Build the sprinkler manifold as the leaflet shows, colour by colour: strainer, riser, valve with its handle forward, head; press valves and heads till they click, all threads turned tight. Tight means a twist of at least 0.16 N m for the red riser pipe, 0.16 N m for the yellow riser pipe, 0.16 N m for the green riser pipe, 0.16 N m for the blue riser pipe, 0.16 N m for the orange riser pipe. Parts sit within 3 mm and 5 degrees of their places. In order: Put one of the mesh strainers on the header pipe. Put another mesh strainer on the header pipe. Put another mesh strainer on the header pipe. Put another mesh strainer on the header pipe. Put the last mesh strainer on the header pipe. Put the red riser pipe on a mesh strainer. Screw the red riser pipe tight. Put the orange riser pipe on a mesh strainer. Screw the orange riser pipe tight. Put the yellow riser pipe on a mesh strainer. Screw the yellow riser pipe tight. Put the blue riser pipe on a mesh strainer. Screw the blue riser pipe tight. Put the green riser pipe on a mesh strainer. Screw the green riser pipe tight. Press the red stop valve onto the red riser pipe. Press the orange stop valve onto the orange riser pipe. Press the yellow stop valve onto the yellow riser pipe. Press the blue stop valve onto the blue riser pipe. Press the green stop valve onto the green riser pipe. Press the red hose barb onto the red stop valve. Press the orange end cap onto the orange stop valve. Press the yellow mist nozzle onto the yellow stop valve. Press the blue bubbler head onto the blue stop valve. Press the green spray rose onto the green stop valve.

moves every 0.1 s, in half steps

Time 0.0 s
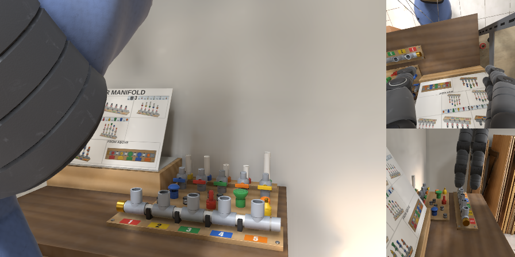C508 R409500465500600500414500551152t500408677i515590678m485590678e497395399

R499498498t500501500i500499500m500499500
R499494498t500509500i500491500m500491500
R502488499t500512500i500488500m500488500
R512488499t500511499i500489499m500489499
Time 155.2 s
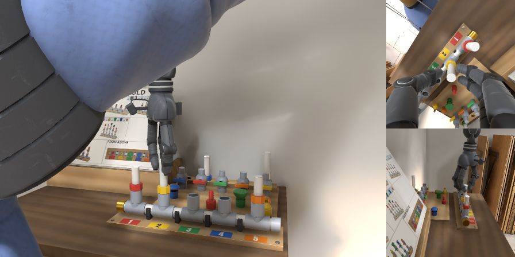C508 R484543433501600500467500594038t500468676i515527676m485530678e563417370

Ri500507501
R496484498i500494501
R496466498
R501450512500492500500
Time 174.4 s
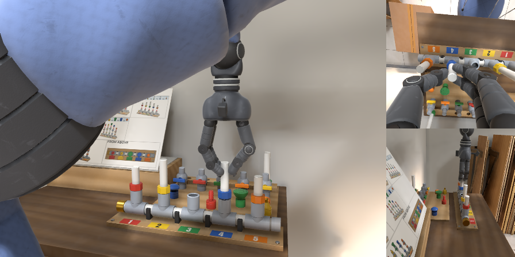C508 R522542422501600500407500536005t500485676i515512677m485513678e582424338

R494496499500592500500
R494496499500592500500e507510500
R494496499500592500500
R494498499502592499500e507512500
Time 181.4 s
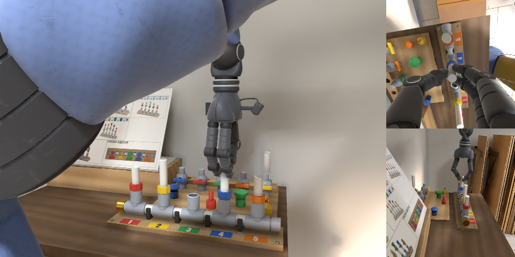C508 R522543422500600500444500417005t500485676i515512678m485513678e581422338

R496496498500592500500e509512496
R496496498500592500500
R496496498500592500500e506510498
R496496498500594500500
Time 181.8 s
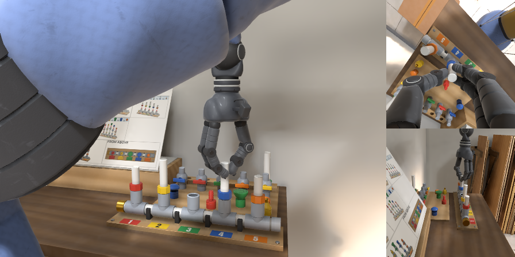C508 R522543422500600500404500474005t500485676i515512678m485513678e582424337

R496496498500594500500e507510500
R496496498500592500500
R496496498502592499500
R496496498500592500500e504510499
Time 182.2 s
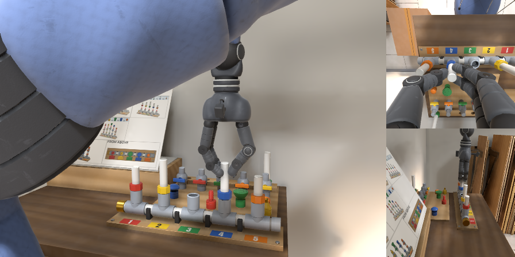C508 R522543421501600501410500543005t500485676i515512678m485513678e584426338

R494496499500594500500
R494496499500594500500e506510501
R496496501500592500500
R496496501500592500500e508510497
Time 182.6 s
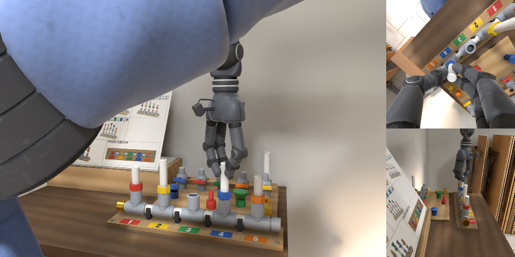C508 R521543421501600500461501592005t500484676i515512678m485513678e584427339

R496496501500594500500
R496496501500588500500e508510497
R496496501500556500500
R497496500502520499500
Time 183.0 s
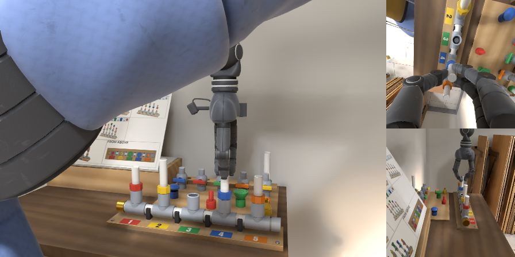C508 R521543421500600499519501598005t500484676i515512678m485513678e584428339

hold
R497496500500500500500
Rt500515494i500489496m500490496
R498496501500498500500t500506498i500496499m500496499e501496494
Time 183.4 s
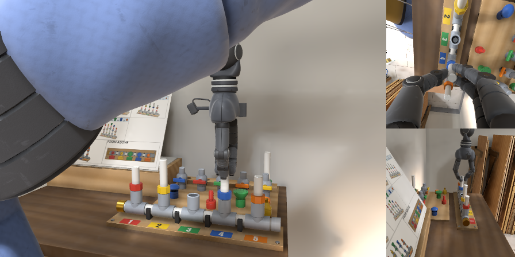C508 R521543421501600499521500598005t500484676i515512678m485513678e585428339

Rt500499500i500501500m500501500e495488494
R497496500500494500500t500498500i500502500m500502500e492484493
R497496500500486500500t500497500i500503500m500503500e491482492
R500496500500458500500t500497500i500504500m500504500
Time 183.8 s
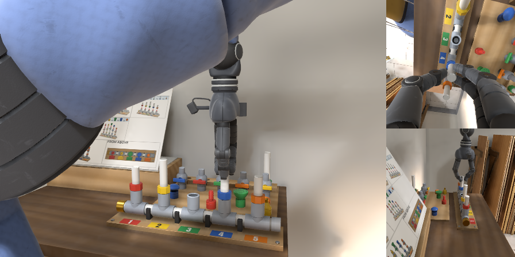C508 R521542421500600500515500599011t500481677i515514678m485515678e582424338

R499498498500426500500t500495500i500508500m500507500e498494494
R499498498500410500500t500497500m500505500
R500496500502408499500e496494495
R500498500502408499500
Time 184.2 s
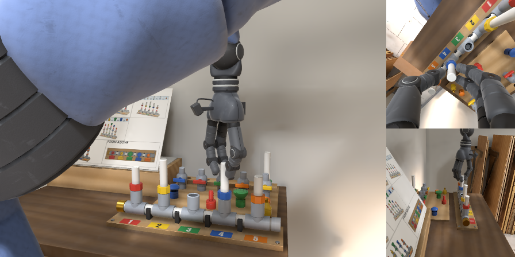C508 R521542421500600500454500589021t500477677i515521678m485521678e581422337

R498498501499408498500e499496498
R498498501499408498500
R497496502500408500500
R498496501500410500500
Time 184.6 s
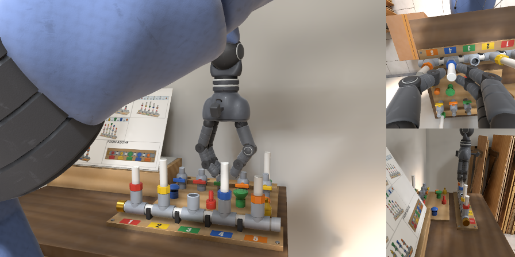C508 R521542422500600500407500537022t500477677i515522678m485521678e581421337

R498498501500410500500
R497498502500408500500
R496498501500408497500e499496498
R496498501500408497500
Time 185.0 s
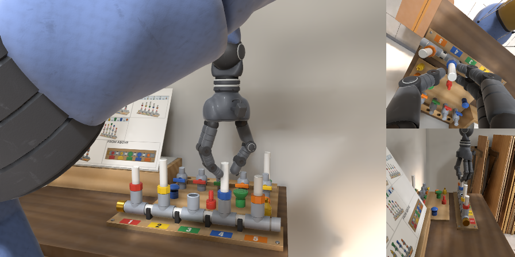C508 R522543422500600501405500468022t500477677i515522678m485521678e581421337

R496496501500408500500e496494498
R496496501500408500500
R496496501500408500500e496494498
R496498501500408500500
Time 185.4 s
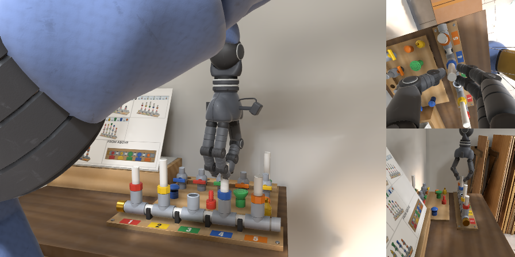C508 R521542423500600500449500414022t500477677i515522678m485521678e579419338

R496498501500408500500e497494500
R496498498500406500500
R494496499502406499500e494492499
R494498499502408499500
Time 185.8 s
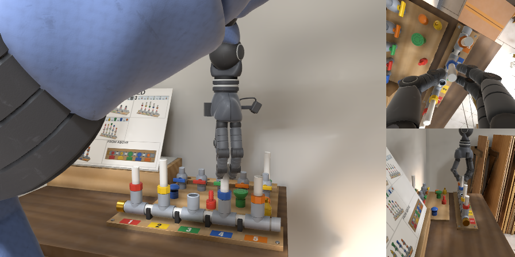C508 R521543423499600500519500402022t500477677i515522678m485521678e578416338

R493498498499408498500e494492499
R495498496499408498500
R496496498500408500500e495492496
R498496497500408500500
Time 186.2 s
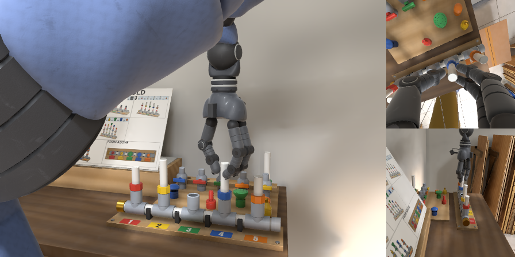C508 R520543422500600500579500438022t500477677i515522678m485521678e576414338

R498498497500408500500e496492498
R496498498500408500500
R496496498500408500500e495492496
R498498497500420500500
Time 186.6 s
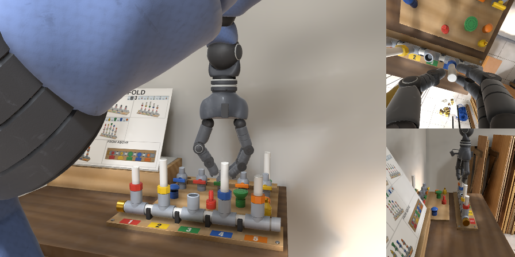C508 R520542422500600499600500504022t500477677i515522678m485521678e574411338

R498498497500454500500
hold
hold
Rt500503500i500498500m500498500e507510500
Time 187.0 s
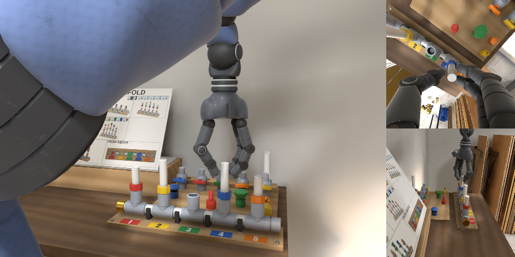C508 R520543422500600499597500525022t500477677i515522678m485521678e574411337

R496496501502502499500t500506500i500495500m500495500e514520502
Ri500495500e518526501
R497498500500504500500t500506500i500495500m500495500e517524502
Rt500506500i500495500m500495500e512516499
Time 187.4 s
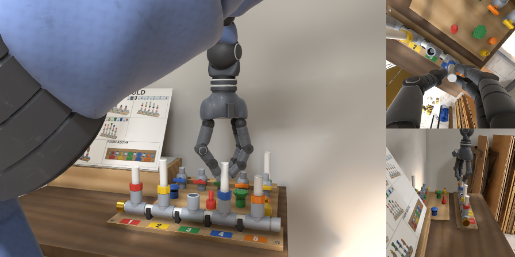C508 R520542422500600500597500523012t500483677i515517678m485517678e576415338

R497498500500502500500t500501500i500495500m500499500
R499498498500502500500t500500499i500494500
R499498498500510500500t500510496i500494498m500492497
R497498500500542500500t500526487i500484492m500481492
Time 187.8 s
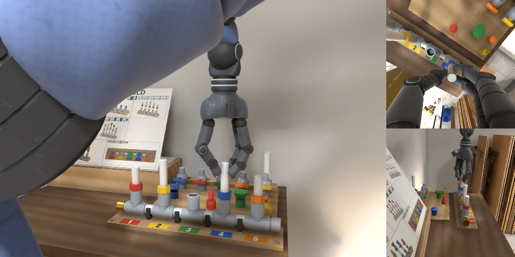C508 R520542422500600500598500519008t500483677i515513679m485516678e577416337

R496498501500576500500t500534481i500478488m500475488
R498498501500590500500t500535480i500476487m500475488e507512502
R500496503500594500500t500538477i500473485m500472486
R498496501500594500500t500541473i500470483m500469484
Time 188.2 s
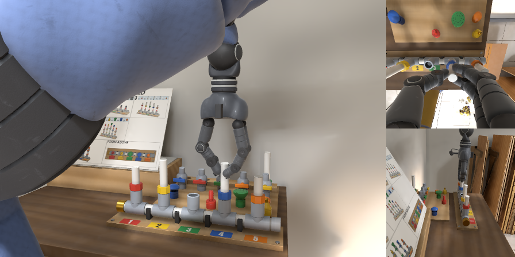C508 R520543422500600500590500456004t500486676i515512677m485514677e578418338

R500496500500594500500e509512498
R500496500500594500500
R499496498500594500500e508512497
R499496498500594500500
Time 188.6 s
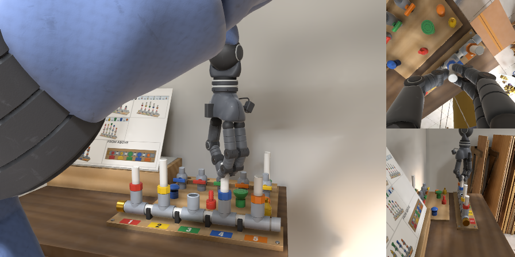C508 R521543423499600500538500408003t500487676i515512677m485513677e580420338

R499496498500592500500
R499496496500592500500e509512496
R498496497500592500500
R498496497502592499500e505506496
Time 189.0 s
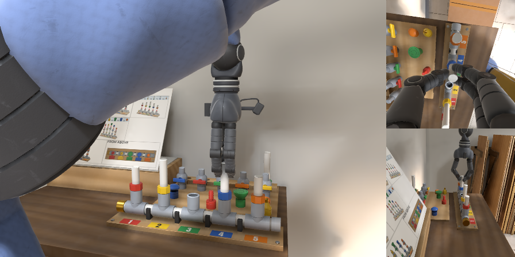C508 R521543423500600500468500405003t500487676i515512677m485513677e581423338

R498496497502590499500e498494494
R495496496500592500500
R495496496500594500500e506508498
R495496496500592500500
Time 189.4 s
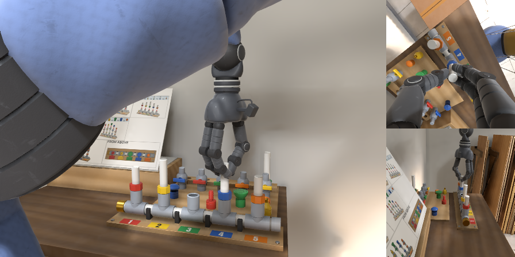C508 R522543422500600500414500449003t500487676i515511677m485513677e581422338

R495496496500592500500e508510497
R493496498500594500500
R493496498500594500500e506510498
R494496499500594500500
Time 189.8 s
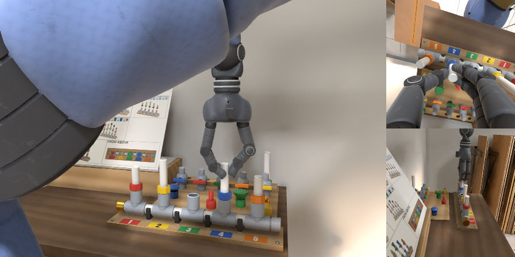C508 R522543422500600500402500518003t500487676i515511677m485514677e582424338

R493496500502594499500e507510500
R493496500502592499500
R494494502500576500500e506506498
R495494504501554502500i500475485m500466482
